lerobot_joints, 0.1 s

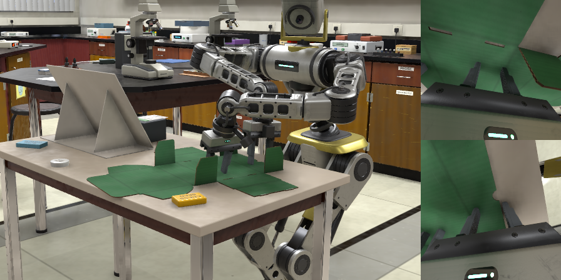R joints 96 -10 -106 93 91 -74 17, 313 122 14, 7 -1 -100, -100 7 -7, 51. L joints 73 41 -78 87 90 -79 -48, 494 154 17, 0 -30 -95, 100 -2 0, 45. Torso joints 309. Base. Camera 1383 1453 454, -54 -81 -22, -83 55 1
{"right_j1.pos": 95.7, "right_j2.pos": -10.3, "right_j3.pos": -106.0, "right_j4.pos": 93.3, "right_j5.pos": 91.1, "right_j6.pos": -73.9, "right_j7.pos": 17.1, "right_grip.pos": 46, "left_j1.pos": 73.1, "left_j2.pos": 41.4, "left_j3.pos": -77.6, "left_j4.pos": 87.2, "left_j5.pos": 90.2, "left_j6.pos": -78.6, "left_j7.pos": -47.9, "left_grip.pos": 41, "t1.pos": 308.7, "forward.pos": 0.0, "left.pos": 0.0, "turn_left.pos": 0.0}

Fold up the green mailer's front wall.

{"right_j1.pos": 95.2, "right_j2.pos": -7.9, "right_j3.pos": -105.7, "right_j4.pos": 93.6, "right_j5.pos": 90.0, "right_j6.pos": -72.0, "right_j7.pos": 15.3, "right_grip.pos": 46, "left_j1.pos": 72.0, "left_j2.pos": 40.8, "left_j3.pos": -78.3, "left_j4.pos": 86.1, "left_j5.pos": 89.6, "left_j6.pos": -77.7, "left_j7.pos": -48.5, "left_grip.pos": 41, "t1.pos": 307.5, "forward.pos": 0.0, "left.pos": -0.1, "turn_left.pos": 0.0}
